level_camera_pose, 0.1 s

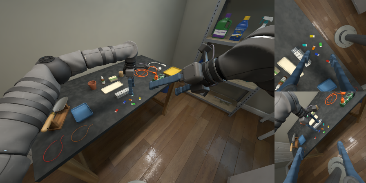R 117 251 309, -46 73 50, 89 41 22, 124. L -38 418 519, 0 100 -1, -9 -1 -100, 73. Camera 1435, 0 65 76, 100 0 0
R529563327454573550589541522124 L490604380500600499491499400073

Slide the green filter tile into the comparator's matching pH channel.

L492620380500600500496500400033
